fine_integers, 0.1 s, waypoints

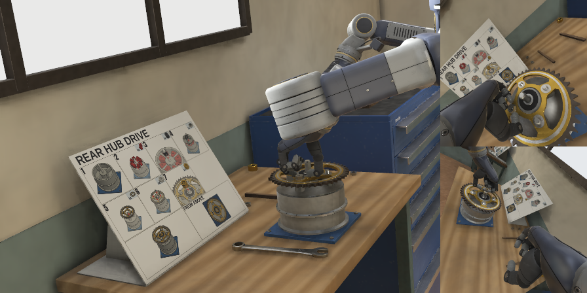R 393 -324 203, 0 1 -100, 77 64 1, 17, tips 17 25 107, 17 70 108, 6 43 74, -10 40 66, -22 39 60. L 431 -14 128, 0 0 -100, -97 25 0, 13, tips 17 -28 106, 17 -67 108, 7 -44 74, -10 -40 66, -22 -39 59. Base. Camera 171 1263 544, 32 -92 -24, -95 -29 -12
39276,-32356,20344,-13309,-28435,-121,1685,1700,2460,10659,1726,6970,10751,611,4320,7395,-964,4034,6566,-2156,3860,5984,43078,-1380,12788,-19248,24791,32,1260,1675,-2767,10623,1717,-6697,10808,661,-4356,7442,-977,-4010,6603,-2169,-3876,5916,0,0,0

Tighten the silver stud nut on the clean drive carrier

39202,-32132,20459,-13247,-28497,-33,1701,1698,2468,10657,1823,7019,10867,614,4325,7361,-967,4041,6514,-2137,3862,5990,43733,-460,12826,-19188,24887,49,1352,1706,-2746,10637,1696,-6644,10816,660,-4357,7453,-982,-4100,6474,-2141,-3880,5862,55,28,-1
